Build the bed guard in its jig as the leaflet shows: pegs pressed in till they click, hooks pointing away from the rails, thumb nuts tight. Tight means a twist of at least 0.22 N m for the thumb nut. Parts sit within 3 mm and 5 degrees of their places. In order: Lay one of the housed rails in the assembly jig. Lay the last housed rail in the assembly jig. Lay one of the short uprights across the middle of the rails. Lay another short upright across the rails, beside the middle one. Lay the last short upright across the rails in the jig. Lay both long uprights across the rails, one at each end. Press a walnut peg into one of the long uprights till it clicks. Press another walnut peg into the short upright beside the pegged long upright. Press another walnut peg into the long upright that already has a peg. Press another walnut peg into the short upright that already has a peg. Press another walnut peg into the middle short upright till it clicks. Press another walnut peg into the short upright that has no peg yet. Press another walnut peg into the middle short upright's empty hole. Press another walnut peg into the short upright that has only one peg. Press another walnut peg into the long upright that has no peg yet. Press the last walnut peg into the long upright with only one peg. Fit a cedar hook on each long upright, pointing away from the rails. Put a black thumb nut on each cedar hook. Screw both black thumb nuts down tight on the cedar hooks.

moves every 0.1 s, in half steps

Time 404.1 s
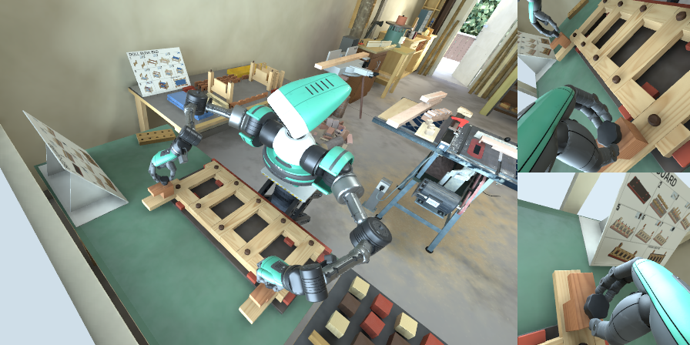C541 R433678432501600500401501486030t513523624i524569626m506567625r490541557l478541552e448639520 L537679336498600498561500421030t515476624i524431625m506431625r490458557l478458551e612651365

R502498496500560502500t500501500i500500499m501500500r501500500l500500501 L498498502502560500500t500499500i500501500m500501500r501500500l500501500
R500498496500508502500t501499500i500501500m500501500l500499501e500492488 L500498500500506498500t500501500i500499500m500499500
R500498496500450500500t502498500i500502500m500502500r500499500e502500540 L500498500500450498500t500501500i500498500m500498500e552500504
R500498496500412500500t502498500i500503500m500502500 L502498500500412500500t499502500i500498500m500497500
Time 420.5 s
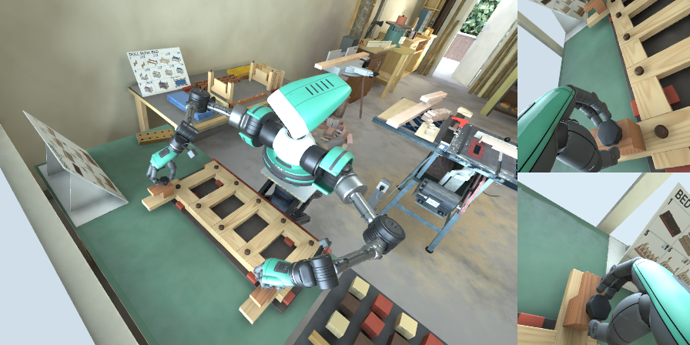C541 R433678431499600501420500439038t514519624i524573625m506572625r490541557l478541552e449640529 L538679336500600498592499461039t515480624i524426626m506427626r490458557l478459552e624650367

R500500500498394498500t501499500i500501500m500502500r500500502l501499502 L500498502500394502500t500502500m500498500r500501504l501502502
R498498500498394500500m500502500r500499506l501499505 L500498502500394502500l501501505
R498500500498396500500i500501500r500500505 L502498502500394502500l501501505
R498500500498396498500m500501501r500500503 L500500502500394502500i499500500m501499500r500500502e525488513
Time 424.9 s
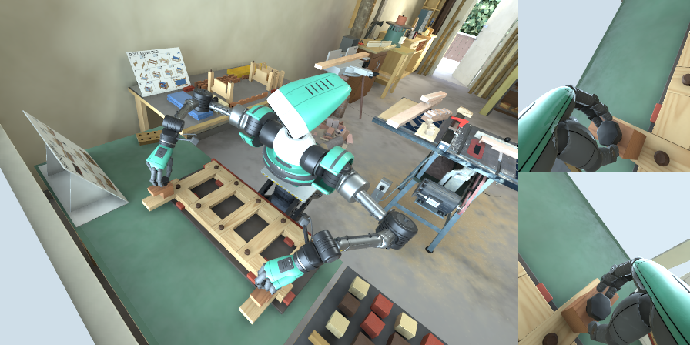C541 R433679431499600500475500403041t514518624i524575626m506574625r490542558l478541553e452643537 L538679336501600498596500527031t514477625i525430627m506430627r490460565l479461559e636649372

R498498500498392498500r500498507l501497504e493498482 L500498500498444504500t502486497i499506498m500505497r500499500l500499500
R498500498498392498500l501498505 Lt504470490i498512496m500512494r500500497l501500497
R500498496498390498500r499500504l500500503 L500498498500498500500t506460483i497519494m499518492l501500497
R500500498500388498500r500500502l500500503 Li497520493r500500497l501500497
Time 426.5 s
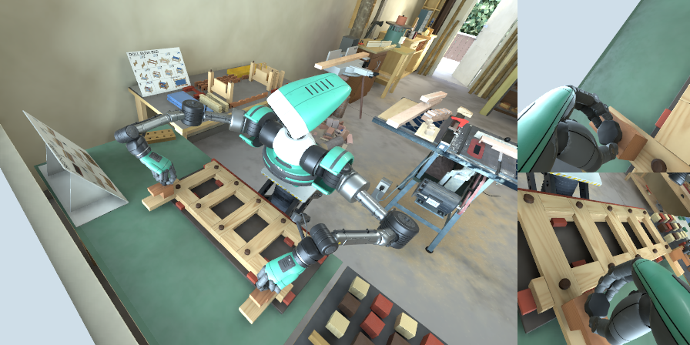C541 R433679431500600498599500488028t515525624i526569625m507568625r490540561l479540555e447642501 L538679336500600498592500539028t515474624i525431625m506432625r490458557l478459551e638649373

R500498502500592500500e496502594 L500498500500586500500e477498487
R500500502500612500500r500501497l500500498 L500498500500594502500
R500498502498610500500 L498498502500586502500
R500498502498598500500t507538483l500501498 L498498502500580502500
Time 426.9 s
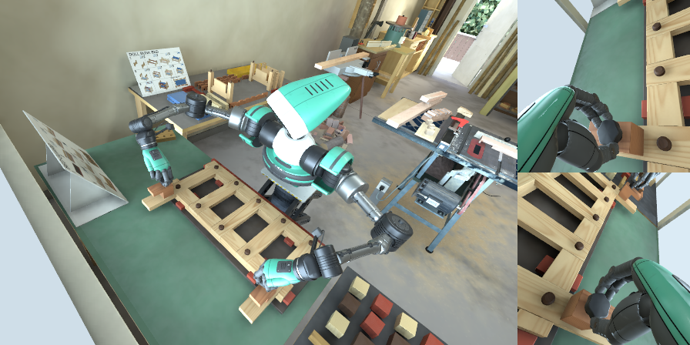C541 R433679431499600499562500422028t513525624i524569625m507568625r490541558l479540553e447643521 L538679336499600498597500474028t516474624i525430625m506432625r490458556l478458551e631649370

R500498502498586500500e515500573 L500498502500578500500
R502498500498580500500t507538484r500501499 L500498502500572500500
R502498500498578500500t506530489i497483495m499487495l500501499 L500498502500560500500
R502498502498580500500t506529490i497484495 L500498502500534500500
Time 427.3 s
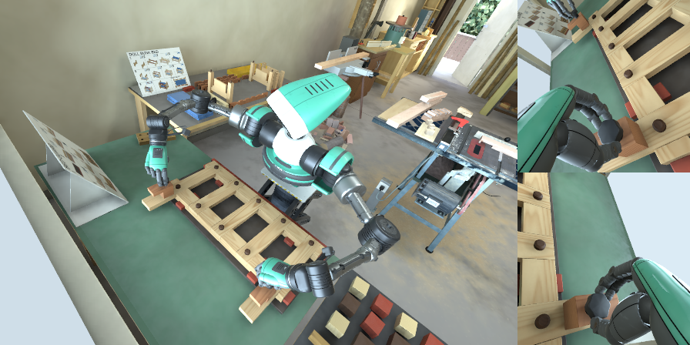C541 R433679431499600500511500401028t513525624i524569625m507568625r490542557l478541551e450643533 L537679336498600499575500434028t520474624i524430626m505433625r490458556l478458551e619650366

R500498502498574500500t508533487i497482494m499485494r499501499 Lt499461482i497523492m500516493r500499500
R500498500498556500500t509537485i497480494m499484494
R500498500500536500500t511539483i497479493m498482492r499501499 Lt497461482
R500498500
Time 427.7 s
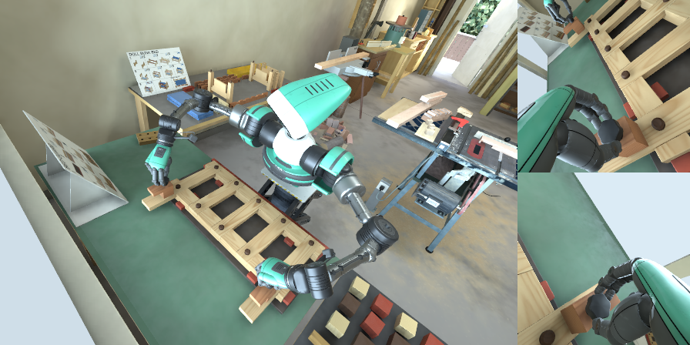C541 R433679431499600499476499403027t510525624i525568625m506568625r490542556l478542551e452643537 L537679336499600499574500433028t520474624i524430626m505433625r490457556l478458550e617650366

R500498500500506500500t513539483i496480493r500501500 Lt496461482
Rt514539483m500483493
hold
R500498500500510500500 L502498502500510500500t495461482m501516493
R500498500500536500500e500492502 L502498502500538500500
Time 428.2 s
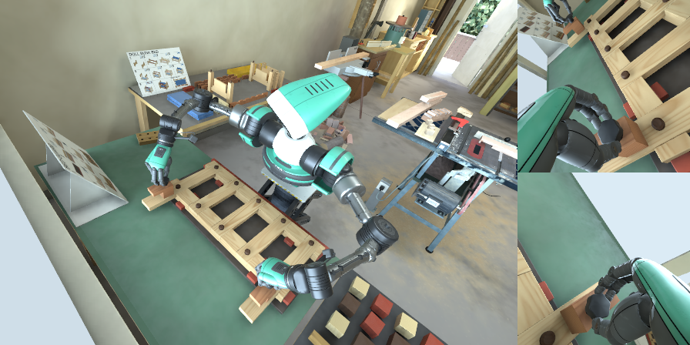C541 R433679431499600499475499403027t511525624i525568625m506567625r490543556l478542551e452643537 L537679336499600499574500433028t520474624i524429626m505433625r490457556l478458550e617650366

R500498500500554500500t515538483 L502498504500558500500
R500498500500540500500 L502498504500546500500t494461482
L502498504500524500500
hold
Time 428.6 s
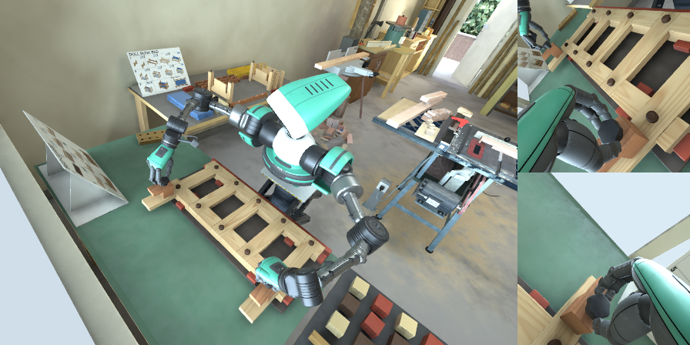C541 R433679431499600499451499413027t510525624i525567625m507567625r490543556l478542551e452642537 L537679336498600499552500414028t520474624i524429626m505433625r490457556l478458550e609649364

Rt517538483 L504498502t492461482
hold
Rt518538484m499484494
Rt513526492i497487496m499489496 Lt497474491i498515496m501511496
Rt503506499i499497499m500497499 Lt498494498i500504499m500503499
Rt500499500i500501500m500501500 Lt500501500i500499500m500499500
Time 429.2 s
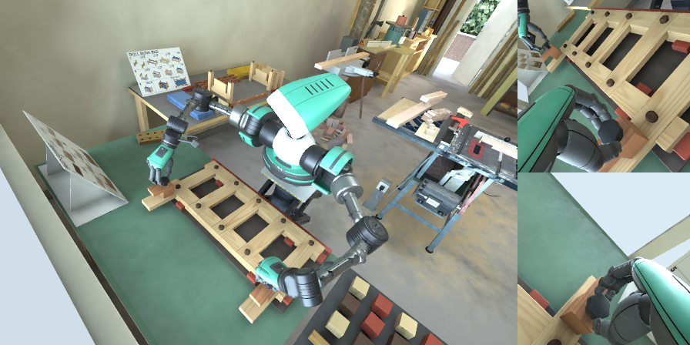C541 R433679431499600499451499413028t510525624i525567625m506567625r490543556l478542551e452642537 L537679336498600499551500414028t520474624i523429626m505433625r490457556l478458550e608649364

Rt500499500i500502500m500502500 Lt499501500i500499500m500498500
Rt501499500i500502500m500502500 L504498500t499501500i500498500m500498500
R500500500t501499500i500503500m500502500 Lt499501500i500497500m500498500
Rt503493500i500506500m500506500r500499502l500499501 Lt498507500i500494500m500493500r500501502l500501501
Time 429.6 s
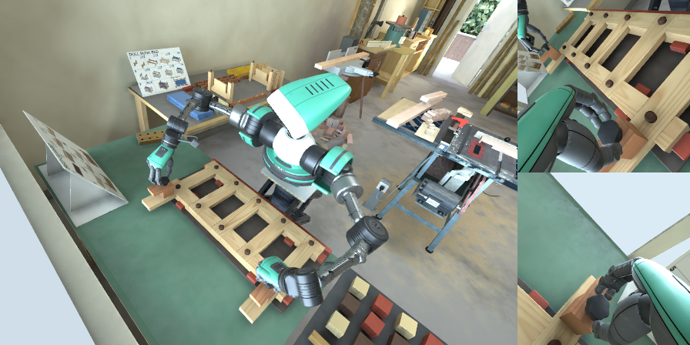C541 R433678431499600499450499413033t509522624i525570625m506570625r490543556l478542551e452642537 L537679336498600499550501413034t520477624i523427626m505430625r490457556l478458550e608649364

Rt505491500i499508500m500508500r500500504l501497503 Lt497508500i500493500m501490500r500500504l501502505
Rt506493500i499505500m500506500r500499505l500499504 Lt497506500i500496500m501493500r500501504l500501504
Rt503499500r500499503l500499503 Lt497502500i500501500m501498500r500503504l501502504
Rr500497504l500501504 Li500502500r500503504l500501504
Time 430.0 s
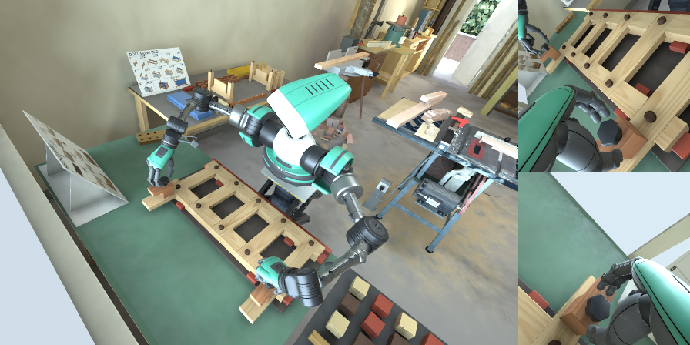C541 R433679431499600499450499413048t514514624i524577625m506577625r490542561l478540555e452642537 L538679336498600499550500413048t517484625i524421626m506421625r490459561l478460555e608649364

Rt501502500r500498504l501499504 Lm500502500r500501504l501501504
Rr500499504l501499504 Lm500501500r500499503
Lr500500502l501500502
Rr500500502 Lr500500502l500500501
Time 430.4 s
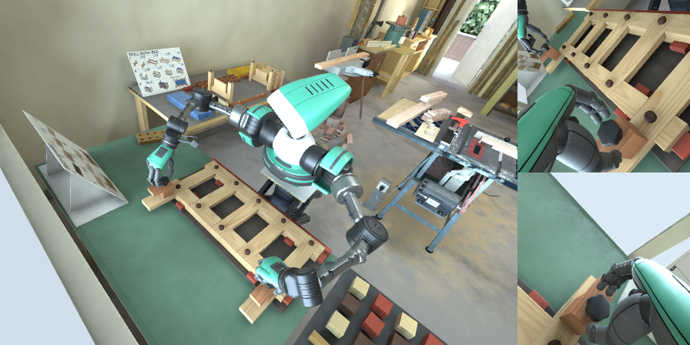C541 R433679431499600499450499413047t515516624i524577625m506577625r490540565l479539559e452642537 L537679336498600499550500413047t516484625i524422626m506423625r490460565l479461559e608649364

R500498500
R500496500 L500494500
R500490500 L500484500
R502482504 L502470502500498500500
R502466510 L508456508500492500500e514480503
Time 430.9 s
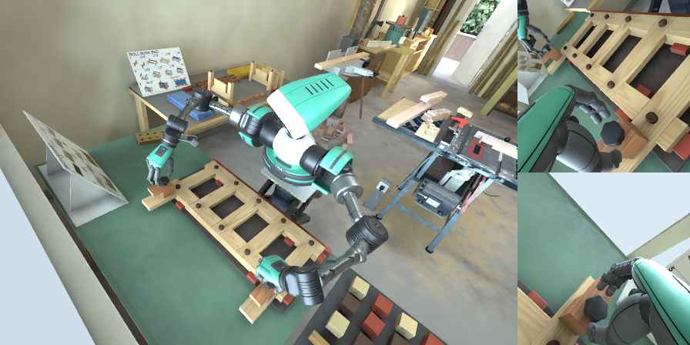C541 R432677431499600499450499413047t515516624i524577625m506577625r490540566l479539559e452642537 L537677336498600499550500413047t516484625i524422626m506423625r490460566l478461559e608648364

R501452524t500496500i499505500m500505500 L517450513500484500500t499504500i500496500m500496500
R502444548t500491500i499510500m500510500 L529454519498474500500t499509500i500491500m500491500
R503448570t500489500i500511500m500511500 L537464526500466500500t500511500i500489500m500489500
R504452588 L541466530500460500500
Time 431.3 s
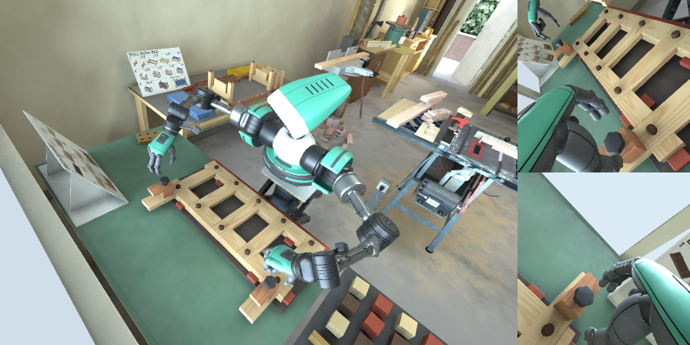C541 R433667440499600499450499413063t515508624i523586625m506586625r490540566l479539559e454642543 L542667340498600498564500423062t515491625i524414626m506415626r490460566l478461559e618646366

R504456594 L541470532502458500500
R504462592 L541470532502460500500t500502500
R503468580 L541472530500460500500
R502478558 L539474526500462500500
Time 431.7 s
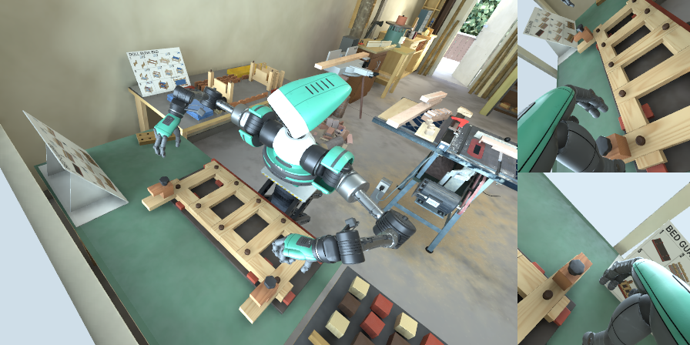C541 R434660456499600499450498413070t515504624i524589625m506589625r490540566l479539559e461647555 L550662345499600498581500442070t515496625i524411626m506411625r490460566l478461559e633646371

R501486534 L533478523502468500500
R501494514 L523484515502480500500
L512492508500488500500
L504496502
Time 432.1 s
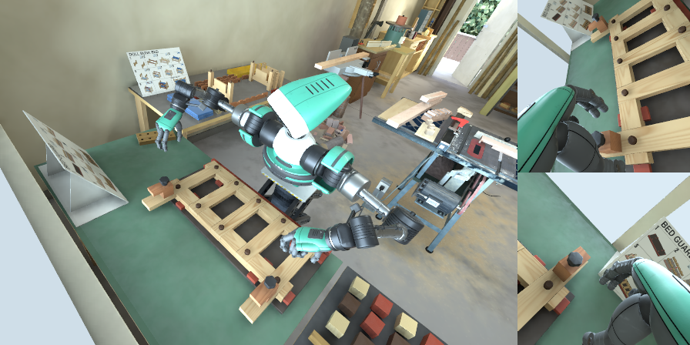C541 R434657463499600499450499413070t515504624i524589625m506589625r490540566l479539559e463648557 L556658349499600498592500460070t515496625i524411626m506411625r490460566l478461559e641646375

hold
hold
hold
hold
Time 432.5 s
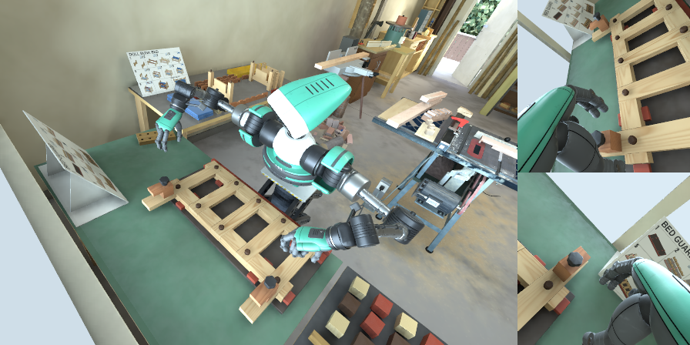C541 R434657462499600499450499413070t515504624i524589625m506589625r490540566l479539559e463648557 L556658349499600498592500460070t515496625i524411626m506411625r490460566l478461559e641645375

hold
hold
hold
hold
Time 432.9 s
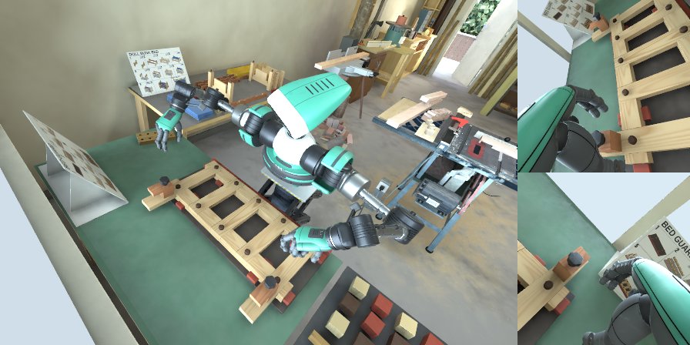C541 R434657462499600499450499413070t515504624i524589625m506589625r490540566l479539559e463648557 L556658349499600498592500460070t515496625i524411626m506411625r490460566l478461559e641645375

done
